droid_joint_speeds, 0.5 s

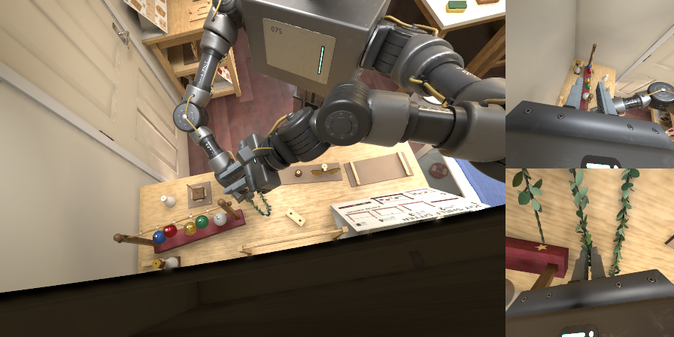R joints 64 4 -104 70 -60 -23 81, 500 -37 55, 10 5 -99, -95 31 -8, 7. L joints 121 34 -97 117 -46 -9 -46, 574 57 610, 58 -58 -58, -70 -71 0, 26. Torso joints 922. Base. Camera 655 253 1104, -25 -30 -92, -51 85 -14

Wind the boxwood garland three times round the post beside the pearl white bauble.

[0.47, -0.31, -0.19, 0.08, -0.62, 0.54, 0.55, 0.96, 0.00, 0.00, 0.00, 0.00, 0.00, 0.00, 0.00, 0.77, -0.001, 0.000, 0.000, 0.000]
